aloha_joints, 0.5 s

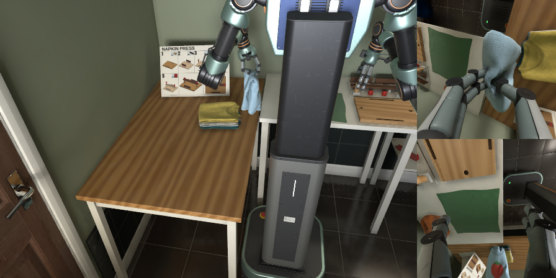R joints -8 24 124 36 -106 -159, 370 -263 1042, 7 19 -98, -100 6 -6, 126, tips 0 -75 146, 12 74 147, -12 74 146. L joints -10 24 124 44 -102 -60, 363 226 1044, 6 -34 -94, -17 92 -34, 0, tips 0 13 145, 12 -4 147, -12 -1 146. Torso joints 919. Base. Camera -1096 82 1740, 77 21 -60, 23 -97 -5
[-0.171, 0.414, 2.168, 0.767, -1.783, -1.044, 0.00, 0.000, 0.013, 0.145, 0.012, -0.004, 0.147, -0.012, -0.001, 0.146, -0.148, 0.421, 2.167, 0.625, -1.845, -2.775, 1.00, 0.000, -0.075, 0.146, 0.012, 0.074, 0.147, -0.012, 0.074, 0.146, 0.919, 0.000, 0.000, 0.000]

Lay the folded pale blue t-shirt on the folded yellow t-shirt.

[-0.191, 0.371, 2.122, 0.708, -1.734, -1.072, 0.00, 0.000, -0.007, 0.135, 0.012, 0.013, 0.138, -0.012, 0.015, 0.138, -0.148, 0.422, 2.166, 0.625, -1.845, -2.775, 1.00, 0.000, -0.075, 0.146, 0.012, 0.074, 0.147, -0.012, 0.074, 0.146, 0.919, 0.000, 0.000, 0.000]
